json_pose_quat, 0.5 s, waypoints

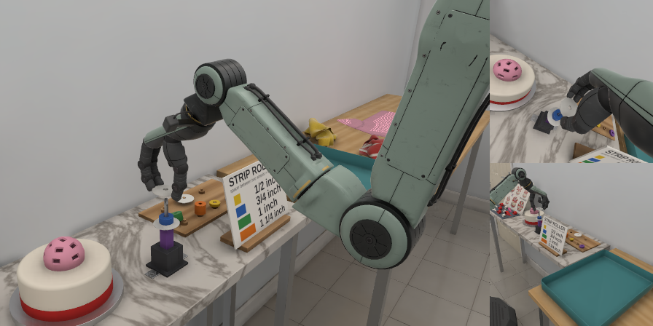R 551 164 185, 0 0 -100, 98 21 1, 47, tips 20 24 149, 31 90 150, 9 91 150, -14 51 67. Base. Camera -165 511 552, 74 -56 -36, -59 -81 5
{"arm": {"position": [0.551, 0.164, 0.185], "rotation": [0.001, 0.628, 0.778, 0.002], "gripper": 0.047, "thumb": [0.020, 0.024, 0.149], "index": [0.031, 0.090, 0.150], "middle": [0.009, 0.091, 0.150], "ring": [-0.014, 0.051, 0.067]}, "base": [0.000, 0.000, 0.000]}

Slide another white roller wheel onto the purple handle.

{"arm": {"position": [0.548, 0.164, 0.169], "rotation": [0.000, 0.627, 0.779, 0.001], "gripper": 0.033, "thumb": [0.020, 0.032, 0.147], "index": [0.031, 0.088, 0.149], "middle": [0.008, 0.085, 0.148]}}
